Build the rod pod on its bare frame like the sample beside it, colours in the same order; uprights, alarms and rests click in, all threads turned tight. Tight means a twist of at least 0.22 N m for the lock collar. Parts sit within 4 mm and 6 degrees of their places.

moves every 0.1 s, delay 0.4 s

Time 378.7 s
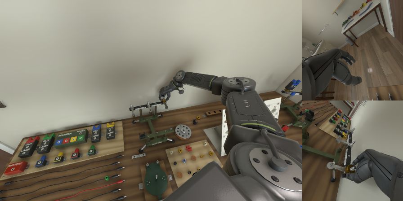C543 R523631391500600500401500511010t512524604i513556605m506537559r492534553l482533548e579564328 L302609231500600499582500558044t512489605i520433605m506432605r492466555l482467550e378549196 E470543

R502499499501518500500
R501498499500518500500t512536481m500500498r500501498l500501499
R502499500500517500500
R502499500500514501500
R501500499500499500500
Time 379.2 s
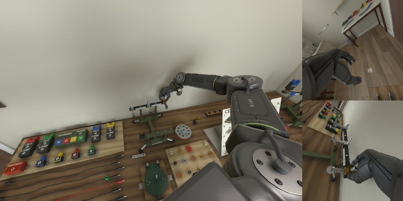C543 R523631391500600500405500531010t508524604i514557605m506537556r492534550l482533545e583561327 L302608231501600499582500558044t512489605i520433605m506432605r492466555l482467550e378549197 E470543

Rt516536481m500501499r499501499l500501499
hold
hold
Rt516537480r500501499
hold
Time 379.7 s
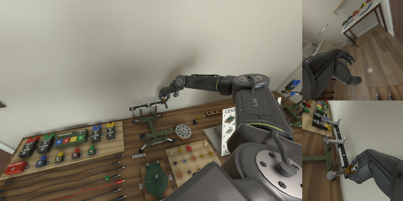C543 R523631391500600500412500548009t505525603i515556605m506537554r492535548l482534544e585559326 L302608231501600499582500558044t512489605i520433605m506432605r492466555l482467550e379549197 E470543

R501499500500504500500
R501499500500509500500t517537480i505465481
R501499500500513500500
R501499500500515500500
R501499500500512500500t518538479
hold
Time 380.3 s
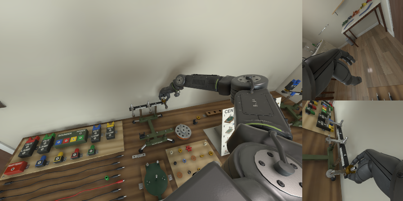C543 R523631391500600500410500544010t507524604i515556605m506538553r492536547l482535543e584560326 L302608231500600499582500558044t512489605i520433605m506432605r492466555l482467550e378549197 E470543

hold
R501499500
R500499498500501500500
Rt514537479i507466483
hold
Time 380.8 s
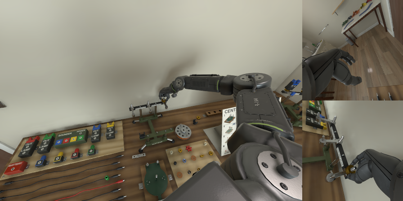C543 R523631391500600500418500557010t507524604i515556605m506538553r492536547l482535543e586558325 L302608231500600499582500558044t512489605i520433605m506432605r492466555l482467550e378549197 E470543

R498499495
Rt508534481i507469484
hold
R498498497500500500500
hold
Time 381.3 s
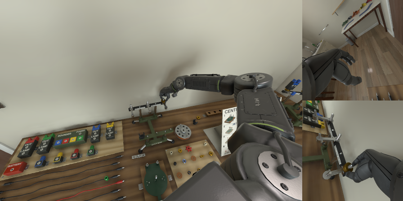C543 R523631391500600500419500558007t517526604i513554605m506538553r492536547l482535543e585558324 L302608231500600499582501558044t512489605i520433605m506432605r492466555l482467550e378549196 E470543

hold
Rt499534481i507468481
Rt498526485i504484490
hold
Ri504483489
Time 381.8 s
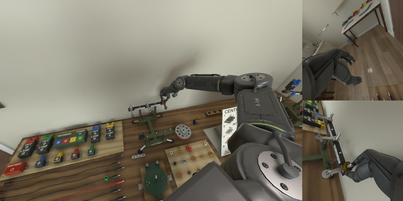C543 R524631392500600501419500558003t519528603i513551604m506538553r492536547l482535543e585558324 L301608231500600499582500558044t512489605i520433605m506432605r492466555l482467550e378549196 E470543

Rt498524484
Rt499520487i502487491m500500501r500500501l500500501
Rt496504496i499503500m500500502r500498502
Rt493483503i496522506m500499505r500498505l501499504
Rt492474504i495529507m500499505r500498507l501498506
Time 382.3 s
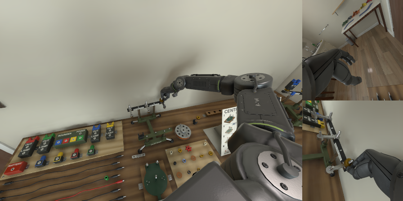C543 R524631392500600501419500559000t521538601i516537600m506538553r492536547l482535543e585558325 L301608231500600499582500558044t512489605i520433605m506432605r492466555l482467550e378549197 E470543

Rt493476504i495533507
Rt495486501i495534505
Rt498496500i496535503m499500502l500500501
Rt498500500i497535501r500500501l500500501
Ri497536500m500500502
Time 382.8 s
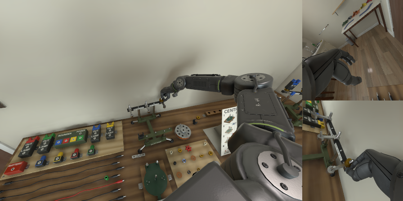C543 R524631392500600500419499559000t519527602i515541601m506537557r492534552l482533547e585558325 L301608232500600499582500558044t512489605i520433605m506432605r492466555l482467550e377549197 E470543

Rt499501501i498535499m500500502
Ri498534498
Ri499530497
Rt499501500i500527497
Ri500524497
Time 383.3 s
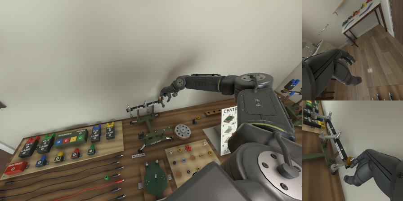C543 R524630392499600501419499559018t514515604i513554606m505537560r492533555l482533550e585558326 L301608232500600499582500558044t512489605i520433605m506432605r492466555l482467550e377549198 E470543

Ri501521497
Ri502519497
Ri502517497
Ri503514498
Rt500501500i503512498
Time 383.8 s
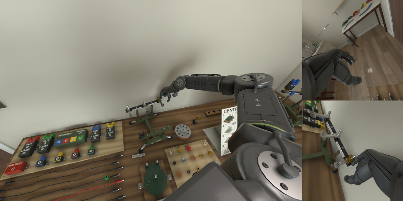C543 R524630392499600501419499559023t513515604i511565606m505537562r492533555l482533550e585558325 L301608232500600499582500558044t512489605i520433605m506432605r492466555l482467550e377549198 E470543

Ri503511499
Ri503510500
Ri503510501
Ri503509501
Ri503508501
Ri503507501
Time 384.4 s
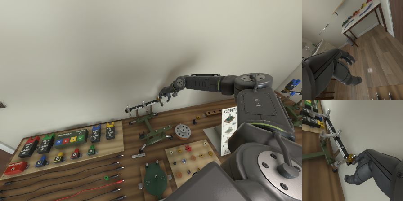C543 R524631392499600501419499559022t513516604i512566603m505537562r492533555l482533550e585558325 L301608232500600499582500558044t512489605i520433605m506432605r492466555l482467550e377549197 E470543

Ri503506501
R496500497i503506502
R495494495i503506502
R493486494i503505502
R493479494
R494475496
R497481497i500504500
R500488498i499500499
Ri498496499
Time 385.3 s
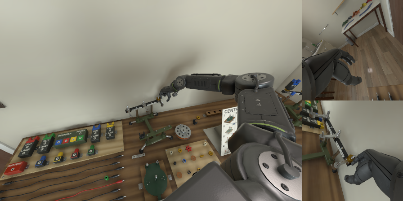C543 R524629392500600501419499559021t513516604i514563606m505537562r492533555l482533550e586558324 L301608231500600499582500558044t512489605i520433605m506432605r492466555l482467550e378549197 E470543

Ri498495499
hold
Ri499497500
hold
R499500500
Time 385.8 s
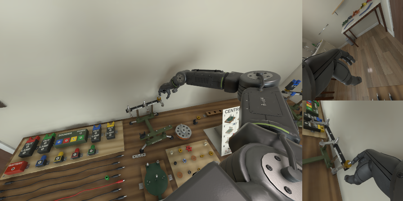C543 R523622391500600501419500558022t513517604i514566606m505537562r492533555l482533550e588556324 L302608231501600499582500558044t512489605i520433605m506432605r492466555l482467550e378549197 E470543

R492500504m500500501
R484501509
R478505511499500500500
R477509512
R484517508
R492523504
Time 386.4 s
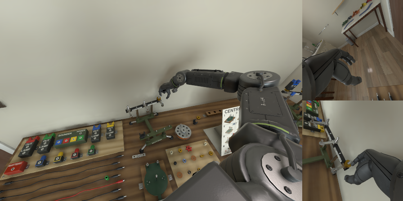C543 R522622391500600500419500558020t513517604i513562606m505537562r492533555l482533550e587556324 L302608231500600499582500558044t512489605i520433605m506432605r492466555l482467550e378549197 E470543

R498519501501500500500
R500513501
hold
hold
R501501500
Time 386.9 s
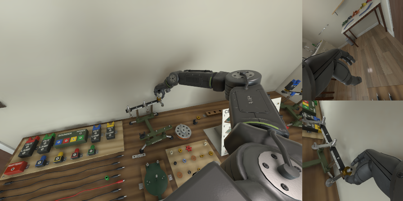C543 R515627395500600500419500558020t513517604i513562606m505537563r492533555l482533550e579558329 L302608232500600499582500558044t512489605i520433605m506432605r492466555l482467550e379549197 E470543

hold
R501501500498505500500e497495502
R501500500499517500500
R501500500499530499500
R501499499499538499500
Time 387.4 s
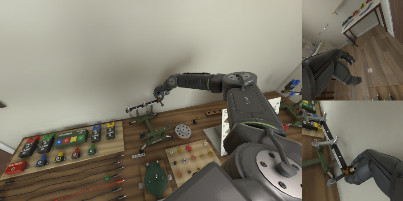C543 R514630396500600501419499558020t513517604i513562606m505537563r492533555l482533550e578560330 L302608232500600499582500558044t512489605i520433605m506432605r492466555l482467550e378549198 E470543

R501499498499544500500
R501498498500549501500
R501498499501545501500
R500497501502531501500
hold
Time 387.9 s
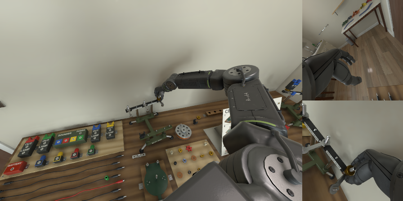C543 R515630395501600499441501581020t512516604i513562606m505537563r492533555l482533550e577554330 L302608231500600499582500558044t512489605i520433605m506432605r492466555l482467550e378548196 E470543

hold
R501500499
hold
hold
R502501498500501500500
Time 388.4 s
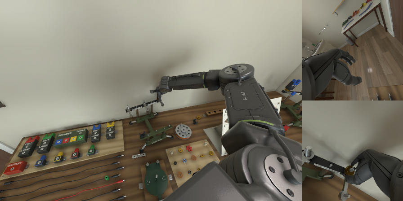C543 R515630396500600500485500599020t513516604i513562606m505537563r492533555l482533550e574554331 L302608231501600499582500558044t512489605i520433605m506432605r492466555l482467550e379549196 E470543

R502502497
hold
hold
hold
hold
hold
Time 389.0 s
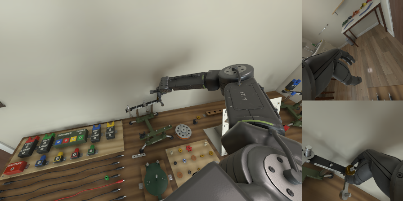C543 R515630395500600500486500599020t513516604i513562606m505537563r492533555l482533550e574554331 L302608231501600499582500558044t512489605i520433605m506432605r492466555l482467550e379549196 E470543

hold
hold
R502500500
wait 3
R501500499500501500500t500502501i500497500
Rt500507500i500491500
R501500499500502500500t500512500i501488500
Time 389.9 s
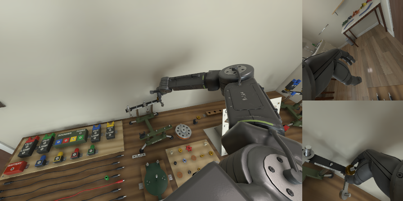C543 R515630395500600500486500599020t513517604i513562606m505537563r492533555l482533550e574554331 L302608231500600499582500558044t512489605i520433605m506432605r492466555l482467550e378549197 E470543

Rt500506499i500494499m500500499
R501500499500502500500t502519494i503482493m500500498r500501498l500500498
Rt503532486i505469484m500500497r500500497
R501500500500502500500t505537481i507465480l501500498
R501499500500502500500t504536482i506466481m500500497r500500498l501500498
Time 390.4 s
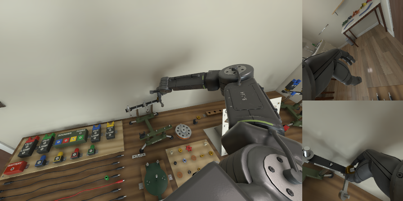C543 R515630395500600500487500599014t513520605i513557606m505537563r492533555l482533550e574554331 L302608231500600499582500558044t512489605i520433605m506432605r492466555l482467550e378549197 E470543

R501499499500507500500t504537482i506464480r500500498
R501499499500512500500i507464480m500500497r500500498l500500498
R501499499500515500500t505537481r500500498l500500498e488499505
R501499499500517500500
R501499499500517500500m500500498r500500498l500500498
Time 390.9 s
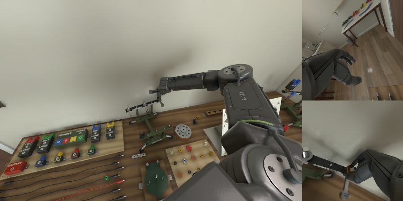C543 R515630395500600500490500599011t513523604i513556605m505537559r492534552l483533547e574554331 L302608231500600499582500558044t512489605i520433605m506432605r492466555l482467550e378549197 E470543

R501499499500518500500
R502499499500518500500
R502499499500518500500t511536482m500500498r500501499l500501499
R502499499501518500500
R502499499501517500500
